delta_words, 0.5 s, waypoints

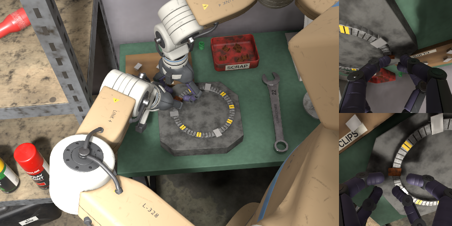R -26 839 607, 0 100 1, 87 0 -50, 32, tips 0 -25 130, 0 24 131. L -52 825 587, 24 83 51, -90 -1 43, 14, tips 0 15 146, 0 -16 147. Base. Camera 896, -5 83 55, 100 6 0

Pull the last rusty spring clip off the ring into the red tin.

R down 22 near 1 open 1t500501500i500499500 L down 1 close 1i500500500 B500500500
